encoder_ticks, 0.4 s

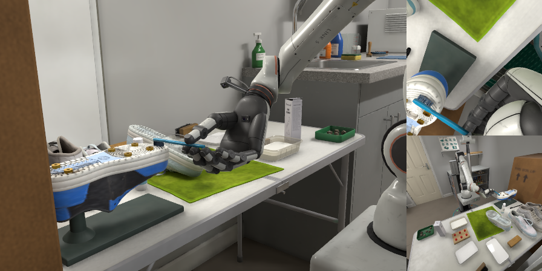R joints 6 -5 138 35 87 30, 417 228 862, 4 100 7, -7 8 -99, 0, tips 21 54 176, 29 74 177, 6 75 178, -18 74 173, -39 74 155. Torso joints 282. Base. Camera -112 767 1072, 66 -71 -24, -74 -67 -3
2120,1986,3613,2450,3038,2386,0,21,54,176,29,74,177,6,75,178,-18,74,173,-39,74,155,282,0,0,2048

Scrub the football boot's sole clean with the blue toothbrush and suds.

2118,2004,3587,2428,3061,2411,0,27,98,154,28,48,164,7,68,174,-16,64,168,-39,75,155,282,0,0,2048
